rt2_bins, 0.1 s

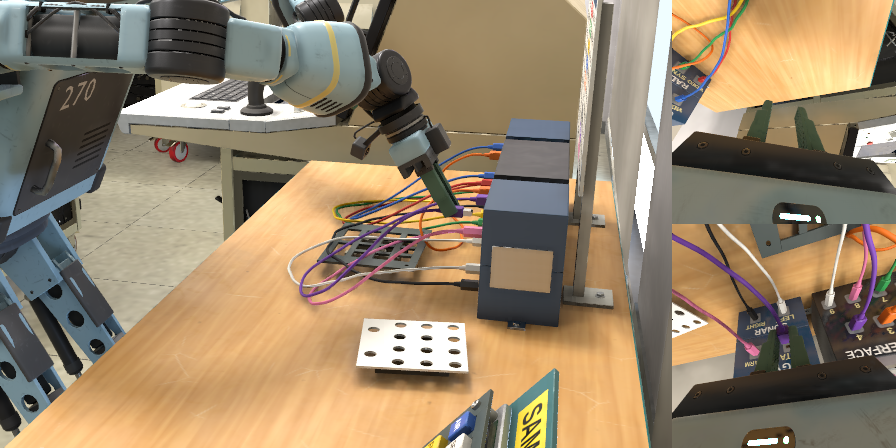R 686 -27 127, 52 2 -86, 0 100 2, 15. L 447 419 177, 29 42 -86, -82 57 0, 33. Base. Camera 847 -1271 528, -24 91 -33, 97 26 0

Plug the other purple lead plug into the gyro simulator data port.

0 129 128 127 128 128 128 254 128 128 128 128 128 128 179 128 128 128
